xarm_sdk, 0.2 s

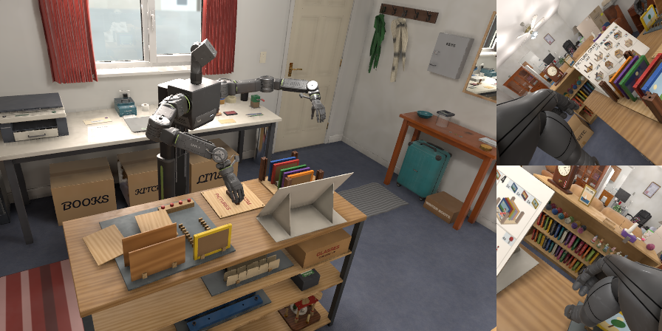R 603 -404 194, 9 17 -98, 90 -44 0, 22, tips 12 22 105, 18 57 105, 3 57 106, -10 57 102, -23 58 91. L 623 424 316, 15 -15 -98, -69 69 -21, 81, tips 13 10 103, 18 -89 104, 3 -90 105, -11 -90 102, -24 -88 86. Base. Camera 1238 -1546 1079, -41 77 -48, 86 51 9
right.set_servo_cartesian([603.5, -403.9, 193.8, 179.8, -10.9, 64.2])
right.set_gripper_position(231)
right.move_thumb(12.2, 22.3, 104.7)
right.move_index(17.6, 56.8, 105.2)
right.move_middle(3.3, 56.8, 105.7)
right.move_ring(-10.4, 57.0, 102.2)
right.move_little(-23.5, 58.3, 91.3)
left.set_servo_cartesian([622.7, 424.0, 315.9, -167.9, 0.2, -135.1])
left.set_gripper_position(850)
left.move_thumb(12.7, 10.3, 103.3)
left.move_index(17.7, -89.0, 104.3)
left.move_middle(3.4, -89.5, 105.3)
left.move_ring(-10.6, -90.1, 102.1)
left.move_little(-23.7, -87.9, 85.8)
base.move(0.0, 0.0, 0.0)

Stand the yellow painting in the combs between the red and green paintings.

right.set_servo_cartesian([603.9, -480.0, 194.3, 179.5, -10.4, 63.8])
right.set_gripper_position(232)
right.move_thumb(12.3, 22.3, 104.7)
right.move_index(17.6, 56.3, 105.2)
right.move_middle(3.3, 56.9, 105.7)
right.move_ring(-10.4, 57.1, 102.1)
right.move_little(-23.5, 58.4, 91.3)
left.set_servo_cartesian([622.7, 423.8, 315.9, -167.9, 0.2, -135.1])
